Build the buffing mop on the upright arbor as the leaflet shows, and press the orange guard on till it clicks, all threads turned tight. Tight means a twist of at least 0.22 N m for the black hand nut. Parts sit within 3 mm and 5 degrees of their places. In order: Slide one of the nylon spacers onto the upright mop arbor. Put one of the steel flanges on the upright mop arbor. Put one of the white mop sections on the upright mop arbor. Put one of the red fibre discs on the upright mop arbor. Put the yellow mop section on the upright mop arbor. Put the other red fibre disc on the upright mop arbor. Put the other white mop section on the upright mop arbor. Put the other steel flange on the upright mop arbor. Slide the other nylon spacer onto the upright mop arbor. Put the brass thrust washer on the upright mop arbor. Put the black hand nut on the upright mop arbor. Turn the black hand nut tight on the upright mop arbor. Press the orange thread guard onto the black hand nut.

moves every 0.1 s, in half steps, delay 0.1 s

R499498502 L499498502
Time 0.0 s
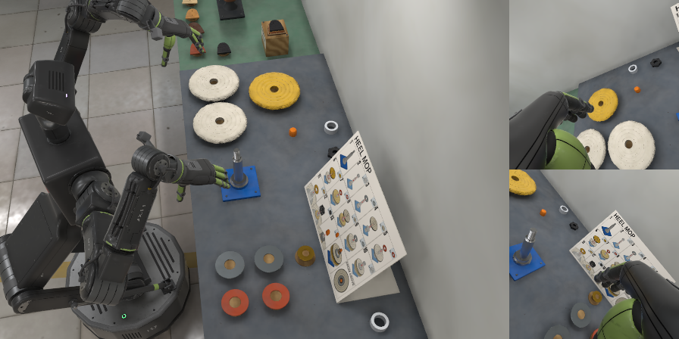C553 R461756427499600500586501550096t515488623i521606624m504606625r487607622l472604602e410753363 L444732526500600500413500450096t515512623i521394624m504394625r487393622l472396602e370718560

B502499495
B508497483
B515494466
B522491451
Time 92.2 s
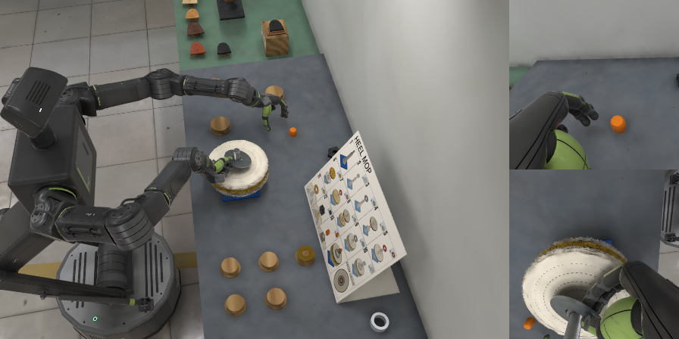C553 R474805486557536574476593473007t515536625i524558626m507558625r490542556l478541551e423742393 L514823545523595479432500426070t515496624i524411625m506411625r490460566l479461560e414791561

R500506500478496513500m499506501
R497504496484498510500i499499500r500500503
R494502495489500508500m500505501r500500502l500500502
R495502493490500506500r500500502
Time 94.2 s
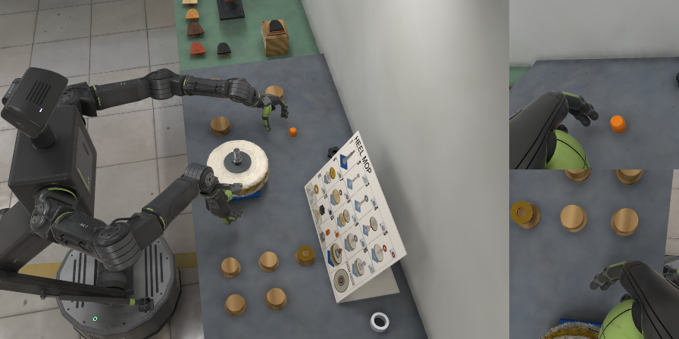C553 R483810450545562564493574433073t515504624i524589626m506596625r490540566l479539559e417745379 L514823545523595479432500426070t515496624i524411625m506411625r490460566l479461560e414791561

R548514408478480482500e488540461
R548514408475480483500e488538465
R549514406475478483500e488530471
R549512411475478483500e488532474
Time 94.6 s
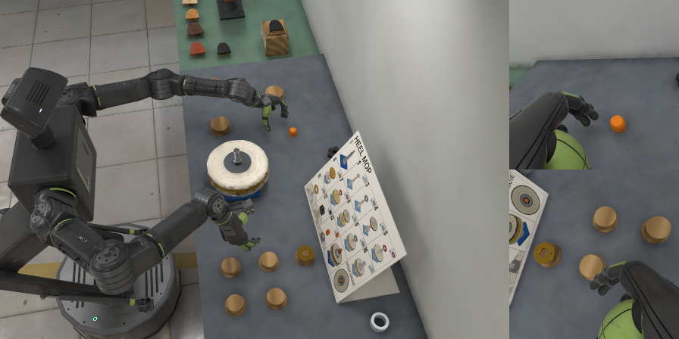C553 R494814429543567560514561422071t515504624i524589626m506590625r490540566l479539559e414754369 L514823545523595479432500426070t515496624i524411625m506411625r490460566l479461560e414791561

R548512408475480483500e490536475
R548514408478480482500
R550514409478478482500
R548514408475478483500
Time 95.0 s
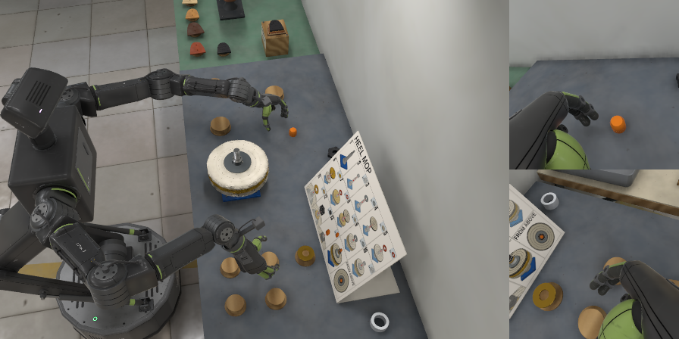C553 R505817409542572555535543417071t515504624i524589626m506590625r490540566l479539559e411761364 L514823544523595479432500426070t515496624i524411625m506411625r490460566l479461560e414791561

R548512410475478483500
R548512412476478481500
R549512411476480481500
R547512412478480482500
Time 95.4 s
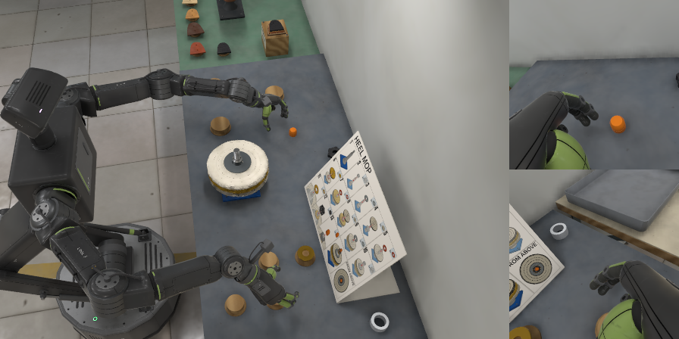C553 R517821388542577549554522419071t515504624i524589626m506590625r490540566l479539559e410766361 L514823544523595479432500426070t515496624i524411625m506411625r490460566l479461560e414791561

R545510420479480483500
R536506437482484487500
R523502458487490489500
R511498483
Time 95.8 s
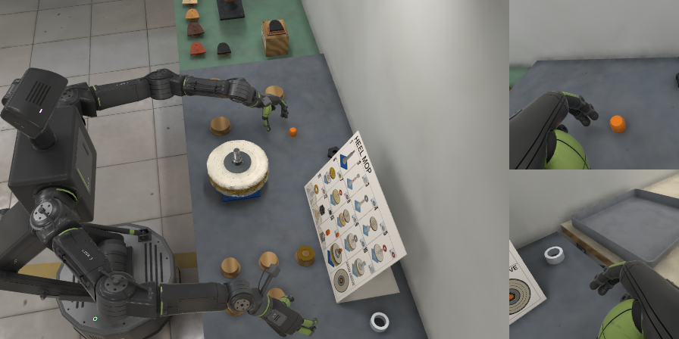C553 R527825370544579543567504425071t515504624i524589626m506590625r490540566l479539559e413772363 L514823544523595479432500426070t515496624i524411625m506411625r490460566l479461560e414791561

hold
hold
hold
hold
